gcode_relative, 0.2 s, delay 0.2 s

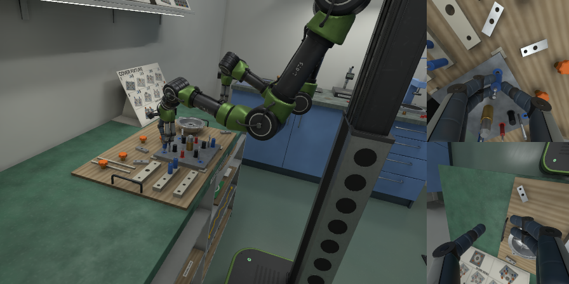R 468 -339 204, 9 -33 -94, -24 91 -34, 42, tips 0 -30 145, 12 29 147, -12 29 147. L 587 71 90, -1 0 -100, 81 -59 -1, 7, tips 0 12 143, 12 -12 146, -12 -12 145. Base. Camera 142 983 560, 23 -88 -41, -94 -31 12

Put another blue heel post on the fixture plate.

T1 G91 G1 X0.0 Y0.0 Z0.0 A0.0 B0.0 C0.0 S41.8
T2 G91 G1 X0.0 Y0.0 Z0.0 A0.0 B0.0 C0.0 S0.0
